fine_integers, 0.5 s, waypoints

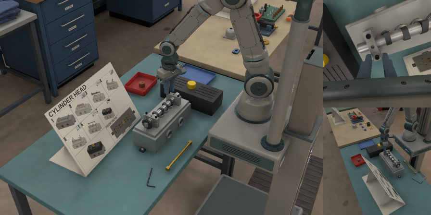R 433 106 158, 0 0 -100, 26 97 0, 22. Camera -289 1296 1144, 43 -66 -61, -84 -54 0
43325,10564,15800,-4085,-31122,-2,2178

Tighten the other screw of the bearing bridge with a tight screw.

43352,10585,15631,2481,-31292,36,2178
